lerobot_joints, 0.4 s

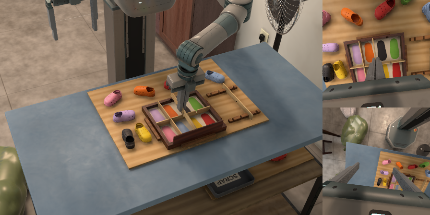R joints 160 73 -130 121 -60 106 -135, 388 -437 329, 0 0 -100, 0 100 0, 128. L joints 89 -6 -93 62 -85 89 -114, 628 -138 61, -10 1 -100, 3 100 1, 2. Torso joints 655. Base. Camera 1600 -783 1118, -64 37 -68, 47 88 4
{"right_j1.pos": 160.4, "right_j2.pos": 73.0, "right_j3.pos": -129.8, "right_j4.pos": 121.0, "right_j5.pos": -60.0, "right_j6.pos": 105.5, "right_j7.pos": -134.7, "right_grip.pos": 100, "left_j1.pos": 88.7, "left_j2.pos": -6.1, "left_j3.pos": -92.9, "left_j4.pos": 61.7, "left_j5.pos": -85.0, "left_j6.pos": 89.3, "left_j7.pos": -114.2, "left_grip.pos": 2, "t1.pos": 655.3, "forward.pos": 0.0, "left.pos": 0.0, "turn_left.pos": 0.0}

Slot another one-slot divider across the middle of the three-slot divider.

{"right_j1.pos": 160.3, "right_j2.pos": 73.0, "right_j3.pos": -129.8, "right_j4.pos": 120.8, "right_j5.pos": -60.1, "right_j6.pos": 105.4, "right_j7.pos": -134.8, "right_grip.pos": 100, "left_j1.pos": 87.7, "left_j2.pos": -4.3, "left_j3.pos": -95.2, "left_j4.pos": 68.2, "left_j5.pos": -90.0, "left_j6.pos": 84.4, "left_j7.pos": -109.3, "left_grip.pos": 0, "t1.pos": 655.1, "forward.pos": -0.1, "left.pos": 0.0, "turn_left.pos": 0.0}
